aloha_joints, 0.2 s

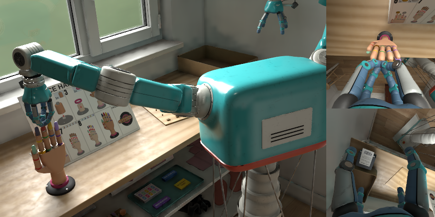R joints 130 78 -93 92 -57 105 131, 437 -324 328, 0 0 -100, 0 100 0, 126, tips 0 -73 123, 72 0 123, 0 72 123, -72 0 123. L joints 69 141 -72 80 -66 99 -61, 135 730 263, -4 4 -100, 93 -37 -6, 0, tips 0 6 121, 6 0 122, 0 -6 122, -7 0 121. Torso joints 299. Base. Camera -935 692 797, 84 -28 -46, -35 -93 -7
[1.208, 2.457, -1.259, 1.402, -1.143, 1.730, -1.068, 0.00, 0.000, 0.006, 0.121, 0.006, 0.000, 0.122, 0.000, -0.006, 0.122, -0.007, 0.000, 0.121, 2.262, 1.363, -1.627, 1.602, -0.999, 1.831, 2.293, 1.00, 0.000, -0.073, 0.123, 0.072, 0.000, 0.123, 0.000, 0.072, 0.123, -0.072, 0.000, 0.123, 0.299, 0.000, 0.000, 0.000]

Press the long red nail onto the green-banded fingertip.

[1.209, 2.459, -1.264, 1.410, -1.142, 1.725, -1.064, 0.00, -0.001, -0.020, 0.098, -0.032, -0.003, 0.078, -0.001, 0.034, 0.074, 0.032, -0.002, 0.072, 2.262, 1.363, -1.627, 1.602, -0.999, 1.831, 2.293, 1.00, 0.000, -0.073, 0.123, 0.072, 0.000, 0.123, 0.000, 0.072, 0.123, -0.072, 0.000, 0.123, 0.299, 0.000, 0.000, 0.000]
